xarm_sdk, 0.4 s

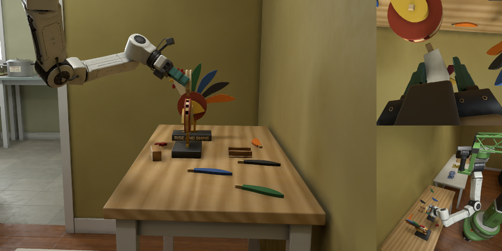R 667 431 1048, 82 -16 -56, 0 96 -26, 54. Base. Camera 767 -1060 1175, -6 98 -19, 100 6 0
arm.set_servo_cartesian([666.6, 431.2, 1047.7, -154.5, 52.0, -159.6])
arm.set_gripper_position(486)
base.move(0.0, 0.0, 0.0)

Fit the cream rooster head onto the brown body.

arm.set_servo_cartesian([668.0, 431.0, 1041.5, -153.9, 51.9, -158.5])
arm.set_gripper_position(400)
base.move(0.2, 0.0, 0.0)
